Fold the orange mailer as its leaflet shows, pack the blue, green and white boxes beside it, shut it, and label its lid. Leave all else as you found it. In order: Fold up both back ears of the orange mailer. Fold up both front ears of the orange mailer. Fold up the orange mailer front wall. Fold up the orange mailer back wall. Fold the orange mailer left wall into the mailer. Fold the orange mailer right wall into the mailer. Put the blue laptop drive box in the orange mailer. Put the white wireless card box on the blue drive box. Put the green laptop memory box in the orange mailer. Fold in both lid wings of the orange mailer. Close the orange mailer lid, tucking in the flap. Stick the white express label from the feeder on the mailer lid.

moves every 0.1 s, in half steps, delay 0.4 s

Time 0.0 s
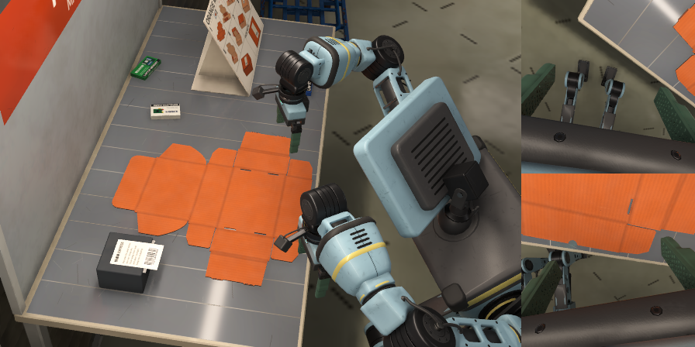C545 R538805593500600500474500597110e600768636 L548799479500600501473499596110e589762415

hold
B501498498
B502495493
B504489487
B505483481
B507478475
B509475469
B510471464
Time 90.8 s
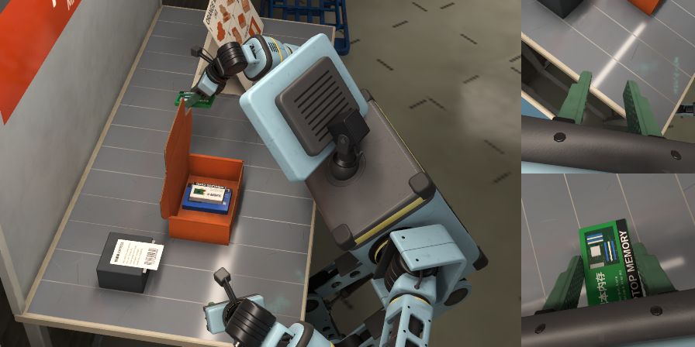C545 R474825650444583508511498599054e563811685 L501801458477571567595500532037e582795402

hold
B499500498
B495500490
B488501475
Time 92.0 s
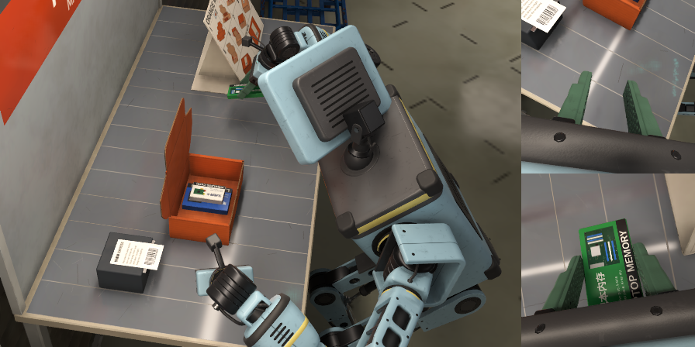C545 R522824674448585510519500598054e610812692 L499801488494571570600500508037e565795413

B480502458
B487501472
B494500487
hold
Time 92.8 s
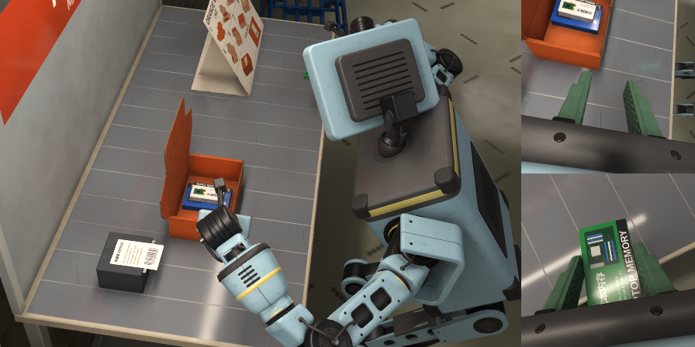C545 R566824691451585521540500592054e661812689 L503801515510571570599500487037e550795429

hold
R462500465501498502500
R425500428502494506500
R410500413502492506500
R413500414502494506500
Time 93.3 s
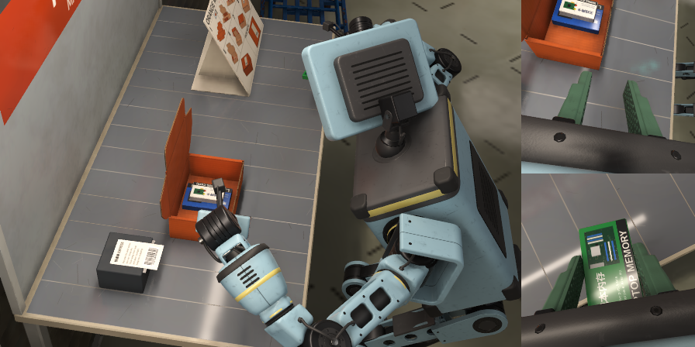C545 R566824691451585521540500592054e661812689 L503801515509571570599500487037e550795429

R418500410502494506500
R422500408502492506500
R424498404502492506500
R427498402502494506500e370464493
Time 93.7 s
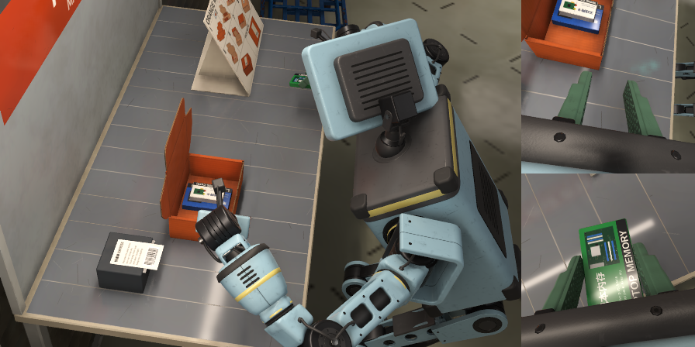C545 R551824676448583520537501593054e642804697 L503801515510571570599500487037e550795429

R432498401503494508500e371464483
R435498399503492508500e373464469
R437502398502492506500
R435500396502492506500
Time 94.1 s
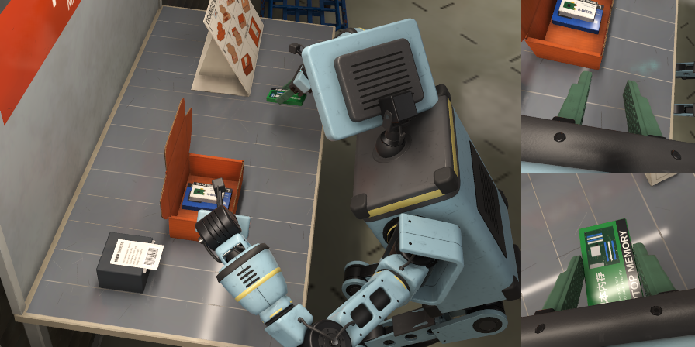C545 R533824655443580518532501595054e614796699 L503801515509571570599500487037e550795429

R439500394502492506500
R439498394502494506500e391478426
R439500394502494506500e401478420
R440498396502492506500
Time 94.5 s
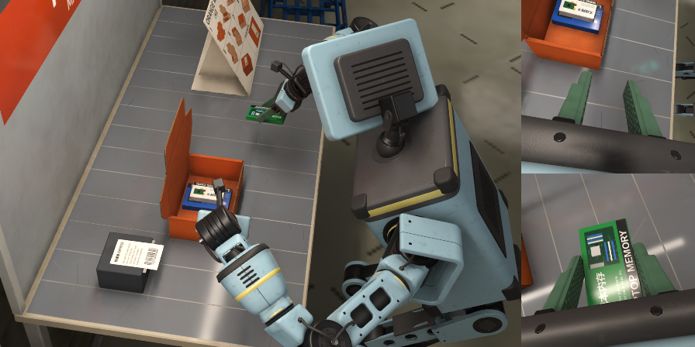C545 R519824633439577516527501596054e586789690 L503801515510571570599500487037e550795429

R442500395502492506500
R442500395500492507500e429498413
R439500394500492507500e439496409
R440506400502492506500e447502410
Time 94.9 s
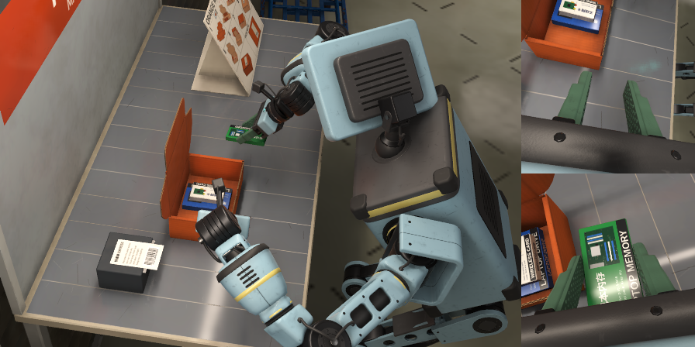C545 R505825609435574515522500598054e563785672 L503801515510571570599500487037e550795429

R445538426502494506500e461522427
R451568456e473538456
R469576482e485542481
R486564497500498500500e493534493
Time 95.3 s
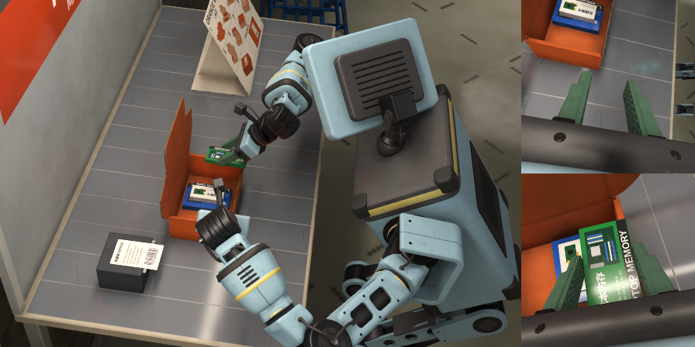C545 R492825586431571511517500599054e549785652 L503801515510571570599500487037e550795429

R495534503
R499512503
hold
hold
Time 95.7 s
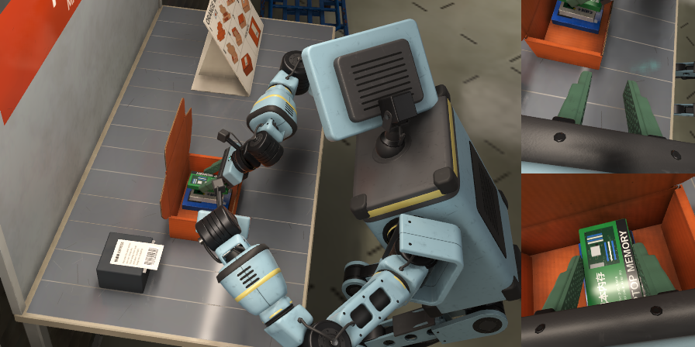C545 R484840577429570510515500599054e545793645 L502801515509571570599500487037e550795429

R501500502500500500514 L449502510
R503492501 L396506521
R516452499 L377510529e427492585
R533410499500498500500 L381510527e435484589
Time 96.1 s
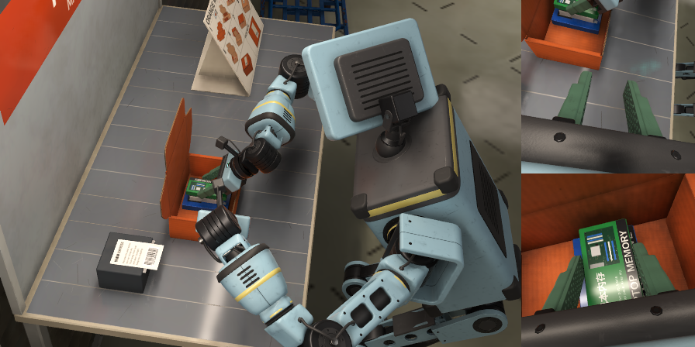C545 R484841577429570510514500599054e545794645 L503801515510571570599500487037e550795429

R536416522501490497500 L399506522e445484587
R528450546502482492500 L414506519e453482584
R521464560501478490500e546484580 L421506519498500501500
R522470579501470487500e563494597 L450504512
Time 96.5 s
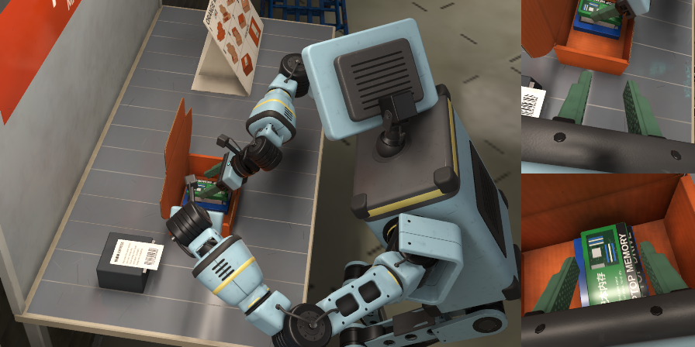C545 R486834577429569510514500599068e546788646 L482802519510571570599499486037e536793446

R524472600501462487500e585502612 Le493496522
R519478603501454487500e595504605
R509476595501448487500e588510585
R496474580499444491500e568514558 L498498501
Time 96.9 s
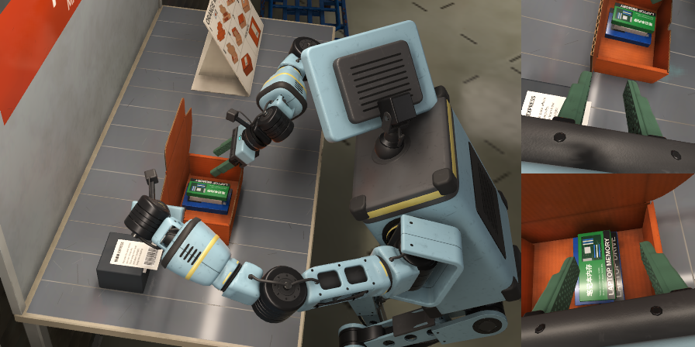C545 R492822588432573500499499600068e556784664 L464804523511571570599499486037e528789463

R481476558498442497500 L498500501
R472474545497440499500
R465474533497436502500
R458474523493434504500e460538476
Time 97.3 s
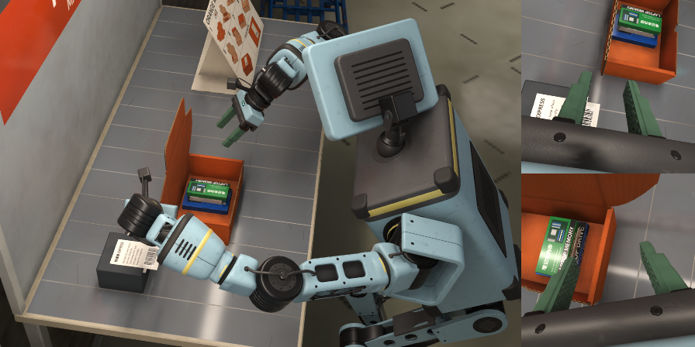C545 R495816611444579475459501591068e575787683 L463803523510571570599500486037e528789463

R453474517493434507500e442536460
R458480513493442507500e446516455
R467482508494454506500
R472484509494462506500
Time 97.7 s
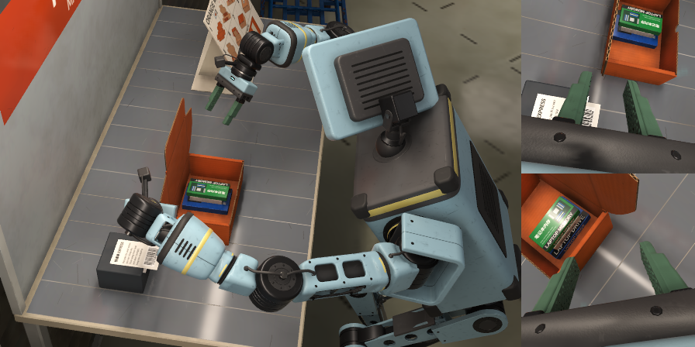C545 R488810619459578453427502568068e572792682 L463804524510571570599500486037e528789463

R472484509494464506500
R475486509496466505500
R484492506498478504500e472472458
R494496502e493484486
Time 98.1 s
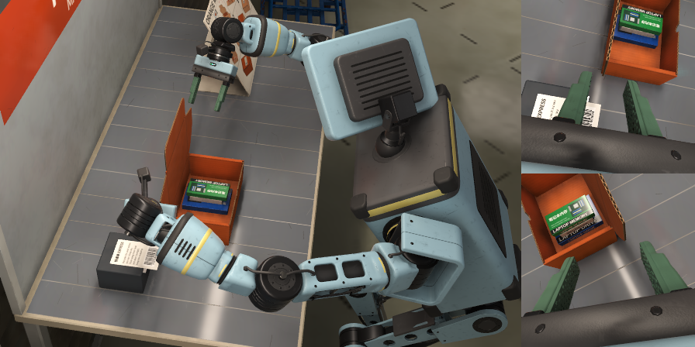C545 R480806622479573435406502533068e561794671 L463804524510571570599500486037e528789463

hold
hold
hold
hold
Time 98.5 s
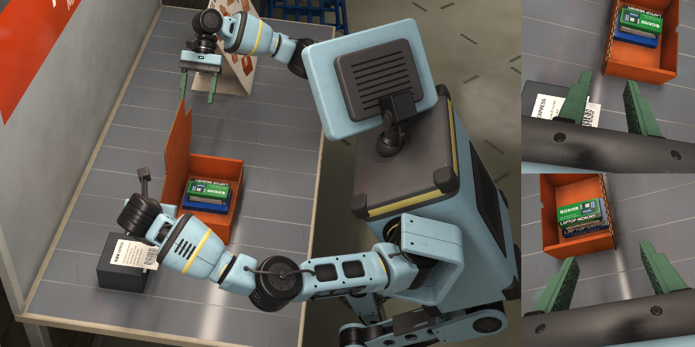C545 R476804623490571430401500513068e554789662 L463804523510571570599500486037e528790463

R498502501
hold
R499502498
hold
hold
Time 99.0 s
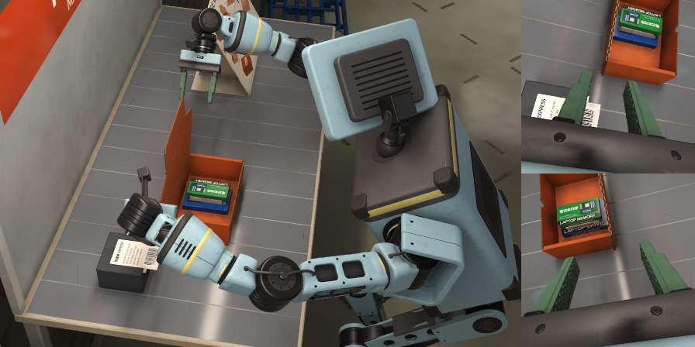C545 R476804623490571430401500514068e554790662 L463804524510571570599500486037e528789463

hold
R497524478500500500468 L504522521
R493546454 L509542542
R492558445 L507552550
R493552450 L507546546
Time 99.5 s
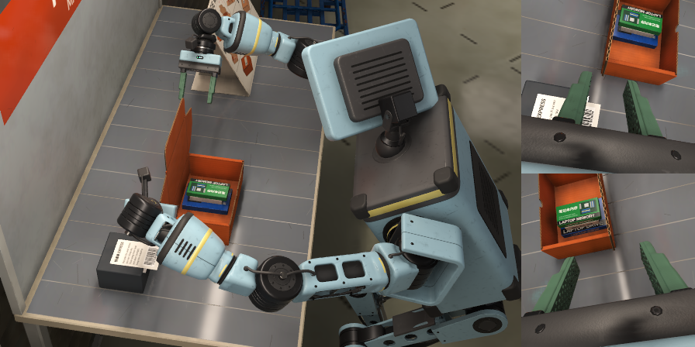C545 R475804623490571430401500514068e554790662 L463804524510571570599500486037e528789463

R496530469 L507528529
R501508490
hold
L500500500
